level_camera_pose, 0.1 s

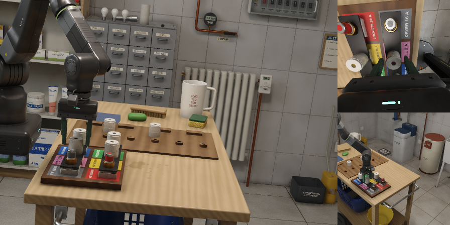R -222 513 1590, 0 100 1, -100 0 -4, 58. Base. Camera 1447, 3 24 97, 99 -10 0
R445628648500600501400500496058 B500500500

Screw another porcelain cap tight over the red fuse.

R444626648500600500400500496058
